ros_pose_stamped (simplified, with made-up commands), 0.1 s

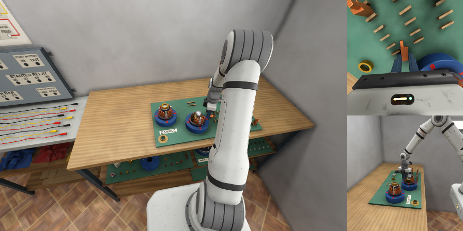R 547 -175 26, 0 1 -100, -92 39 1, 17. Base. Camera 1 136 680, 66 -11 -74, -17 -99 0
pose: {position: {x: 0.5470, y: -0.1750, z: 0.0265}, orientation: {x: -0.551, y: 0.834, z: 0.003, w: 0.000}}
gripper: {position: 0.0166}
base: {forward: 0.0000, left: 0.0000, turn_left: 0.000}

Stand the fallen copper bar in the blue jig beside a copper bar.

pose: {position: {x: 0.5561, y: -0.1634, z: 0.0257}, orientation: {x: -0.495, y: 0.869, z: 0.005, w: -0.001}}
gripper: {position: 0.0000}
base: {forward: 0.0001, left: 0.0000, turn_left: 0.000}
